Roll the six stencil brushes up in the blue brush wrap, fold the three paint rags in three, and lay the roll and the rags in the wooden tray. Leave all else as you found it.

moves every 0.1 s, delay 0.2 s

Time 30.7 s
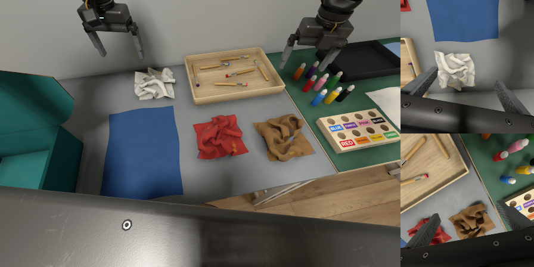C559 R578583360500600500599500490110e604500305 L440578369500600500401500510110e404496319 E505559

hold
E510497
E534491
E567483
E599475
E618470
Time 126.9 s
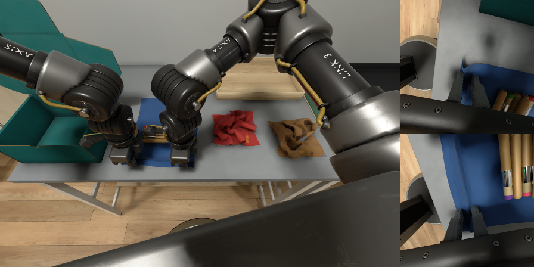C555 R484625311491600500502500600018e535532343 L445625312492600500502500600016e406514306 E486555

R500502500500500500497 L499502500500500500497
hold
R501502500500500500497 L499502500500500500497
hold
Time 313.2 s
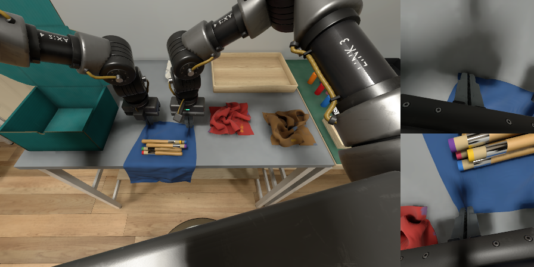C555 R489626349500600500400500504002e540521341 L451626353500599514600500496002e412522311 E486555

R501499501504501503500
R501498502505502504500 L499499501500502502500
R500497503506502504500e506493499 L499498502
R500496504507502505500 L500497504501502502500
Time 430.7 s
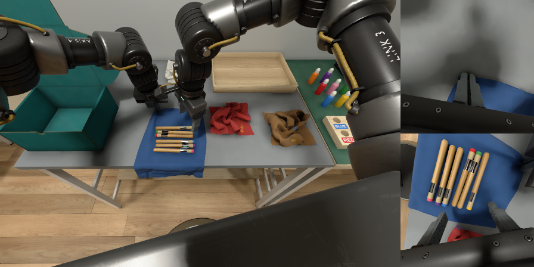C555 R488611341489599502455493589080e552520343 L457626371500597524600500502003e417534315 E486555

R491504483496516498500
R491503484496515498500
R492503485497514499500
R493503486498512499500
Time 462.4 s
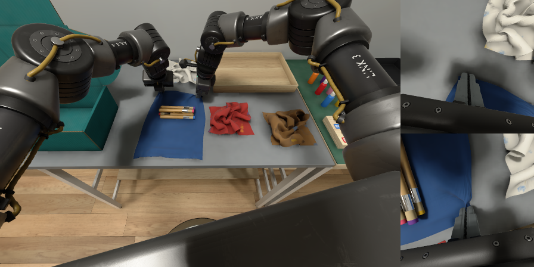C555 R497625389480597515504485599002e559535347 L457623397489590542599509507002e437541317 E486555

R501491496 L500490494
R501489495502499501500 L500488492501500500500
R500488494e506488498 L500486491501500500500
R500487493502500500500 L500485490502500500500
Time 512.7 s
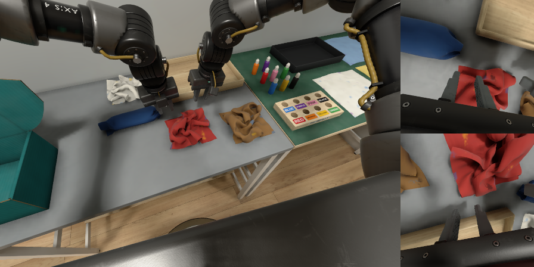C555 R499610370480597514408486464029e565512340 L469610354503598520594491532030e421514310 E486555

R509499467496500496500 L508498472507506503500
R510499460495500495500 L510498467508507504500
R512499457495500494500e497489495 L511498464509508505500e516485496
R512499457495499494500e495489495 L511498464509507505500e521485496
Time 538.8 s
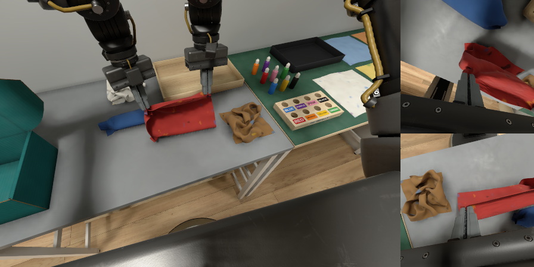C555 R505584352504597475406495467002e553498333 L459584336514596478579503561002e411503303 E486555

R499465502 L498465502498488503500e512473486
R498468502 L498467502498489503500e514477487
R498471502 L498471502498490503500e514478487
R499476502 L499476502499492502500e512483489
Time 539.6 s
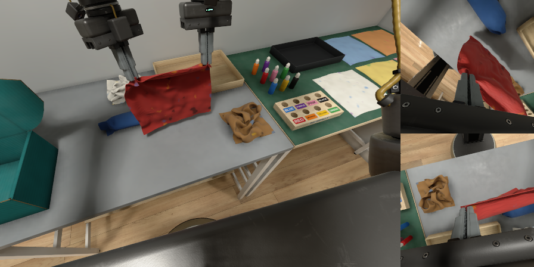C555 R504562354504597474406495467002e545486323 L458562337514596477560510580002e419488294 E486555

hold
hold
hold
hold
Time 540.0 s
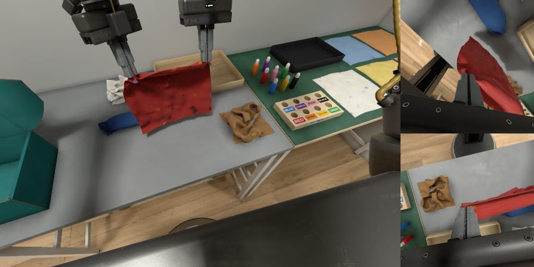C555 R504561354504597474406495467002e545486322 L458561337514596477559511580002e420487294 E486555

hold
hold
hold
R500499500
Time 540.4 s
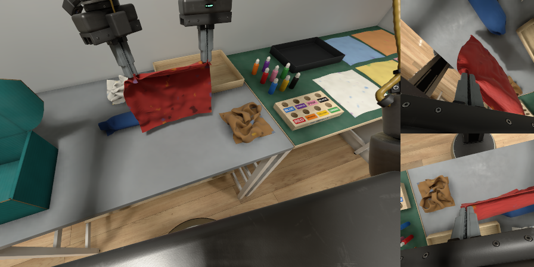C555 R504561354504597474406495467002e545486322 L458561337514596477559511580002e420487294 E486555

hold
hold
hold
hold
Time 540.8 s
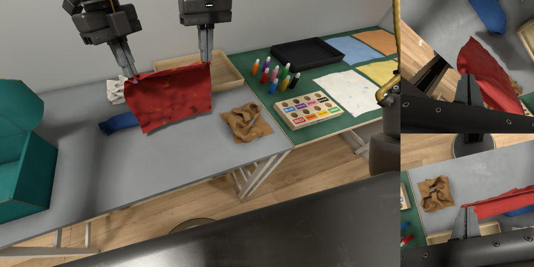C555 R504561354504597474406495467002e545486322 L458561337514596477559511580002e420487294 E486555

hold
hold
hold
R500509500 L500509500501503500500
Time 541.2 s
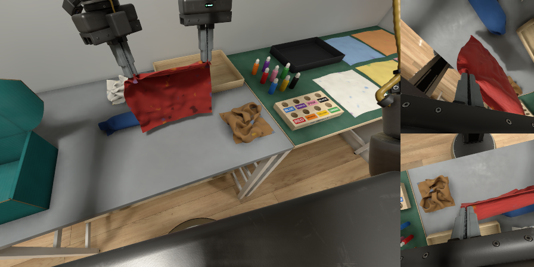C555 R504561354504597474406495467002e545486322 L458561337514596477559511580002e420487294 E486555

R500518499 L500518499502506499500
R502524496501500500500 L502524495502508499500
R504524491502500501500 L504523491503507499500
R506522484503500501500 L506521484503506500500
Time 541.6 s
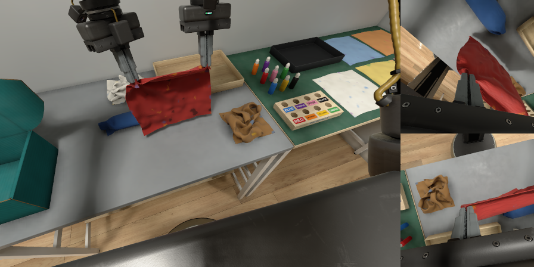C555 R504567353504597475406495467002e548489326 L458567337513597478565509576002e416490295 E486555

R508518479503500501500 L508518480504504500500
R508516478503500502500 L508517477504503500500
R507516478503500502500e527505504 L508516478504503500500
R508517478504500502500 L508517478504503501500
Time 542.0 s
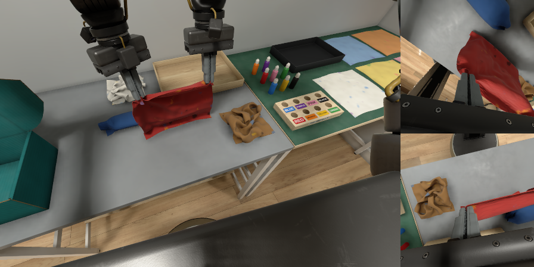C555 R506575346502598479406495467002e559492330 L461575330512598482570505572002e409494296 E486555

R508516478504500501500 L509516478504502501500
R509516478504500502500 L508516477504502501500
R508516478504500502500 L508516478504501501500e497502501
R508516478505500502500 L508516478505501502500
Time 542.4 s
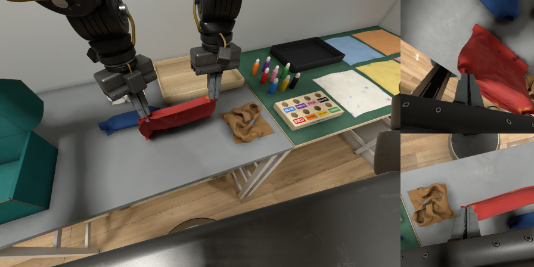C555 R509582337500599485406495467002e568495331 L464582321510599488572502570002e405496296 E486555

R508516478505500502500 L508516478505501502500
R508516478505500502500 L508516477505502502500
R508516478504500502500 L508516478505501502500
R508515480504500501500 L507515480505501502500
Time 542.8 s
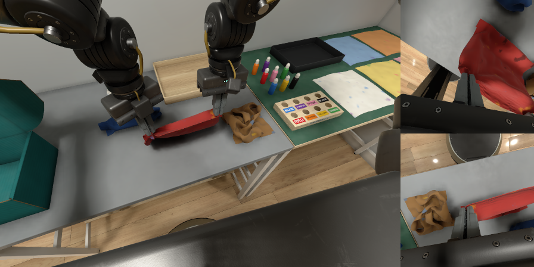C555 R512589328497600492406495466002e573497332 L467589312507600494573499568002e406497297 E486555

R507513483504500501500 L506513483504501501500
R505510486503500501500 L505510486503501501500
R503507490502500501500 L504507490
R500502500500500500500 L500502500500500500500
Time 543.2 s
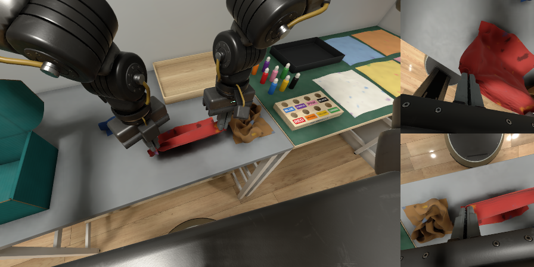C555 R515594321496600497406495466002e574499333 L470594305505600500574496567002e410498299 E486555

R497497509498500499500e499498498 L497497509498500499500
R494493517496500498500e498498499 L493493517496500498500
R491492521495500498500e496499500 L491492521495500498500
R491493523495500498500 L491493523495500498500
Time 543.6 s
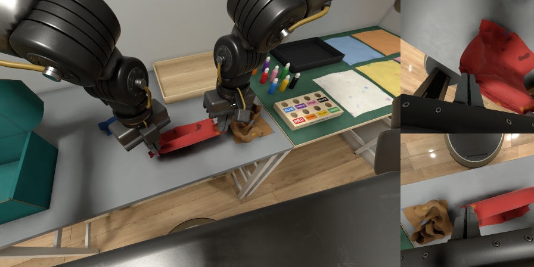C555 R514593323496600495406495466002e574499333 L469593307506600498574497567002e408499299 E486555

R492496523495500498500 L491496523496500498500
R492498523496500498500 L492498523496500498500
R492500523496500498500 L491500523495500499500e500503502
R491503523496500498500 L491503523495500499500
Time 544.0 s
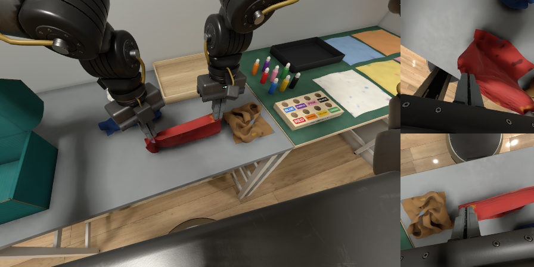C555 R511591333499599488406495467002e570500334 L466591316509599491574499567002e405501299 E486555

R491505523496500499500 L492505523496500498500
R492508522496500499500 L492508522496500498500
R492509522496500499500 L492510522496500499500
R493512521497500498500 L492512521497500499500
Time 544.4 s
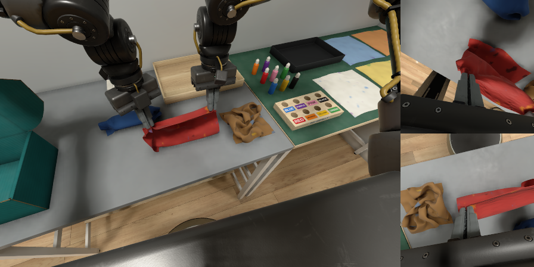C555 R508593342501598482406495467002e564503336 L462593325511598485574502567002e405504301 E486555

R493514519497500498500 L493514520497500499500
R493516518497500499500 L493515518498500499500
R493517517 L493517517498500499500
R495517516498500499500 L494517515498500499500
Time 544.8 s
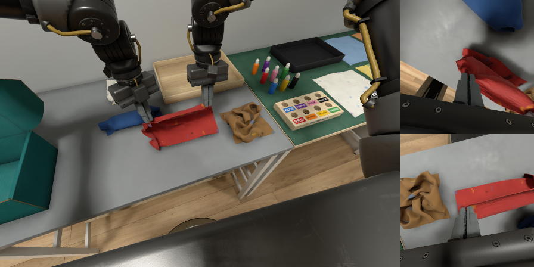C555 R505599350503597477406495467002e555508338 L460598334513597480574504567002e408509305 E486555

R495516513 L495517513
R496513511 L496513510499500500500
R497510507500500500500 L497510508
R499505504 L499505504
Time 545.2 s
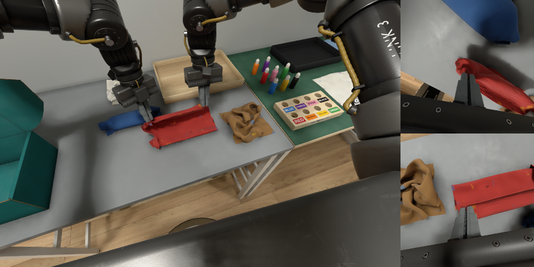C555 R503605356504597475406495467002e549513340 L457605339514596477574505567002e411514307 E486555

L500502501
hold
hold
hold
R500492500 L500492501500499500500
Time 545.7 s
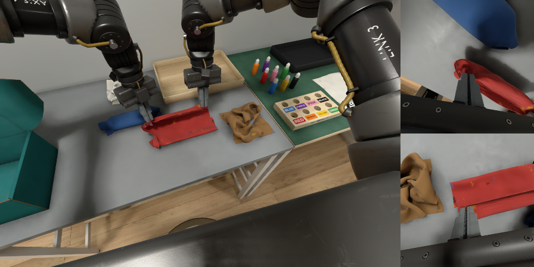C555 R502606357504597475406495467002e548514341 L457606340513596477574505567002e411515308 E486555

R499483501501501500500 L500483501501498501500
R499473501502501501500 L499473501502497502500
R499468501503500501500e503476490 L499468501502496502500
R500466502503500501500 L499465502502496502500
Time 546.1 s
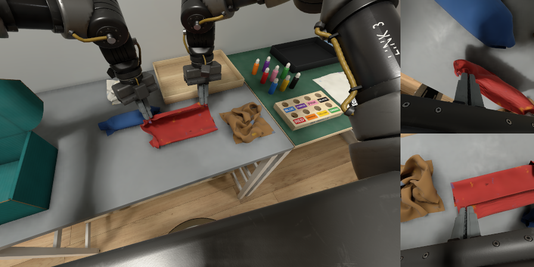C555 R502601357503597476406495468002e549510339 L457601340513597479572505569002e411511306 E486555

R499465503503500501500 L499465503502496502500e505475489
R499465504502500501500 L499465504502495502500e506475488
R498464504503500501500 L499465505503495502500
R498465505503500501500 L498465505503495502500
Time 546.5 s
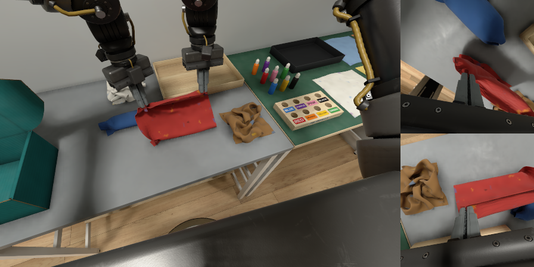C555 R502587358502598480406495467002e550501334 L456587342512598483568505573002e412502302 E486555

R497465506504500501500 L498465506503496502500
R498468506503500501500 L498467506503496502500
R498469506503500501500 L498469506503496502500
R498473506503500501500 L498473505502496502500
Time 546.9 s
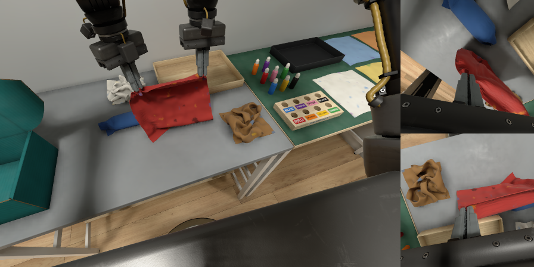C555 R501573361500599484406495467002e549493329 L456573344510599488563503578002e415494298 E486555

R498478505 L498478505502497501500
R499483504502500500500 L498483504501498501500
R499488503 L498489503501498501500
R500499501501500500500 L500499501
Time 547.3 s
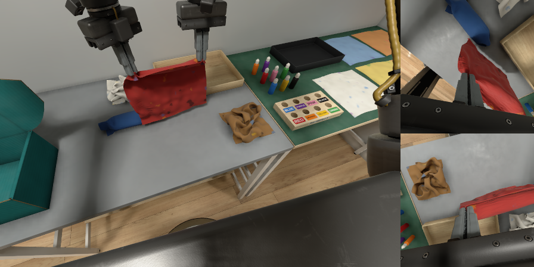C555 R500564363499599488406495467002e547488325 L455564346509599491560502580002e419489295 E486555

R501510498 L501510498
R502520494 L502520494500501500500
R503526490 L503525491
R506527485 L505527485500502500500
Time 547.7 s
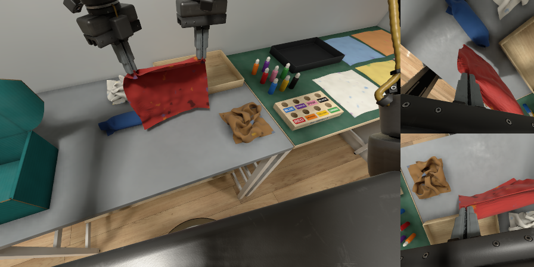C555 R500566362499599488406495467002e548489326 L455566346508599492559502581002e417490296 E486555

R507525481 L507525481501503499500
R508523478 L509523477501503499500
R508522477e521508506 L509522477500503499500e487508501
R508522477500500501500e519508505 L508523477500503500500
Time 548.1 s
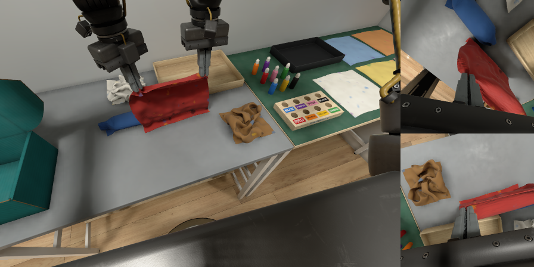C555 R503577355499599489406495467002e557494331 L458577339508599492562501579002e410495297 E486555

R509523478 L508524478500504500500
R509524479501500501500 L508523478501504500500
R508524479 L508523479502504500500
R508524479501500500500 L507524479502504500500
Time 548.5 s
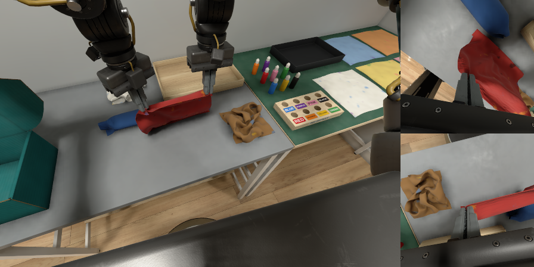C555 R506586346498599489406495467002e564498333 L461586330508599492566501575002e406499298 E486555

R507524479501500500500 L507524479502505500500
R507524479502500501500 L508524479501505500500
R508525479 L508525479501505501500
R508524480502500500500 L508524480502504501500
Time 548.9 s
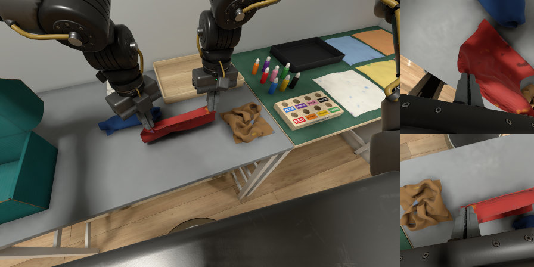C555 R509596338498600491406495467002e568503336 L464596321507600495570499571002e405504301 E486555

R508524480502500500500 L508524480502505501500
R507524479502500500500e496510505 L508524479502506501500
R508524479502500499500 L507524478502506502500
R508524479503499499500 L507524478502506502500e518508509
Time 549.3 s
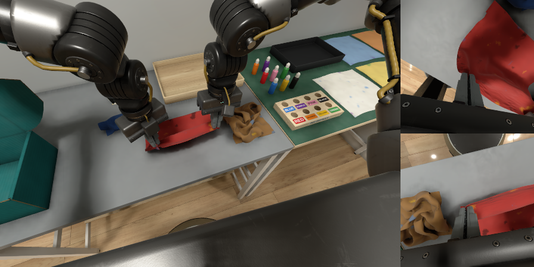C555 R512606330497600494406495467002e569508338 L467606313506600497575498566002e408509305 E486555

R508523479503499499500 L507523479501506503500e521510510
R507522480502500499500 L507522481501506503500e520512510
R506520483502500499500 L507520483501506502500e519514509
R505518485502500499500 L505518485501506501500
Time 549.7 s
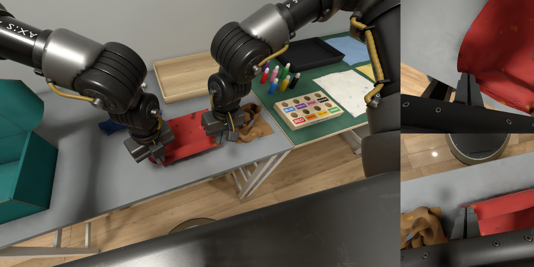C555 R515615321499600498406498466002e564513341 L470615305502600498580499560002e416514309 E486555

R505516487 L505516486500505501500
R504514489 L504514489500505501500
R504512491 L503512491500504501500
R503509493 L502509493500503500500
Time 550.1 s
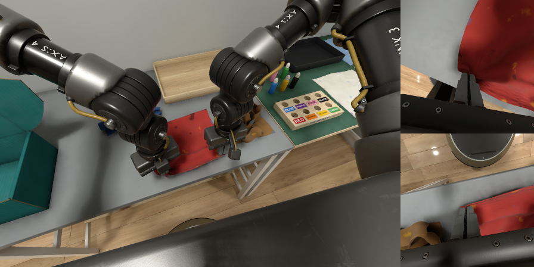C555 R517622316500600500406500466002e560518343 L472622299500600499585500553002e422519312 E486555

R502507494 L502507494501503500500
hold
hold
hold
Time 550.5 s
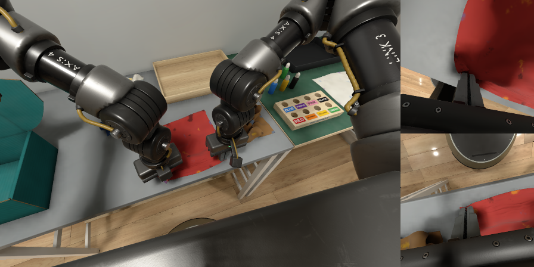C555 R518625314500600500406500466002e559521344 L473624297500600500587500550002e425521313 E486555

hold
L499501500499500500526
hold
hold
hold
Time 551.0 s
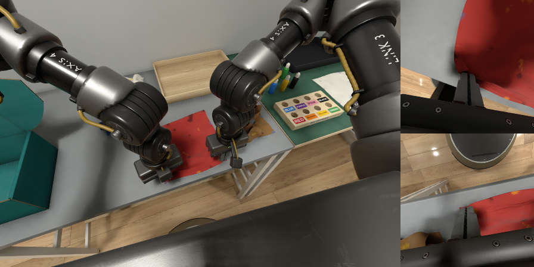C555 R518625314500600500406500466002e559521344 L473625297500600500587500550013e424521313 E486555

hold
hold
hold
hold
hold
L500500500
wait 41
L498499499
L497498499
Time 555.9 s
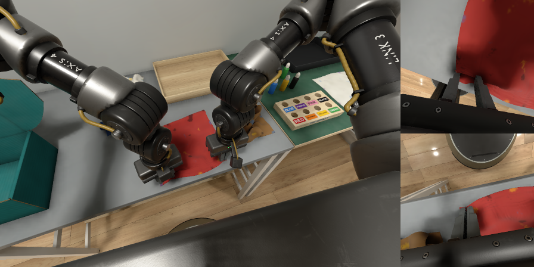C555 R518625314500600500406500466002e559521344 L473625297500600499587500550028e424521313 E486555

L496497499
L495497498
L496495498500502500500
L496492499500505500500
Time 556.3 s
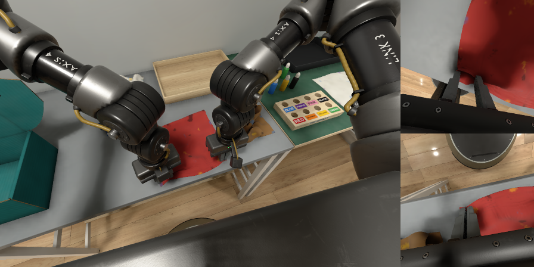C555 R518625314500600500406500466002e559521344 L471624296500600499587500550028e423520312 E486555

L496490500500507500500
L496489500500507500500
L498492500500505500500
hold
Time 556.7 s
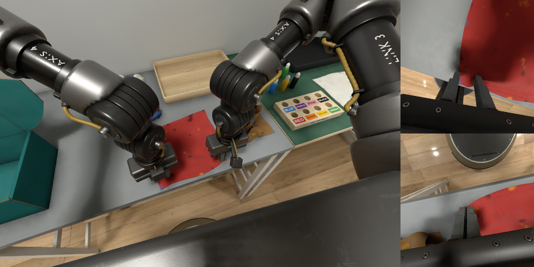C555 R518625314500600500406500466002e559521344 L470620296500600499590500543028e420517311 E486555

hold
hold
L503503497500499500496
L506505494500498500500
L508507492500497500500
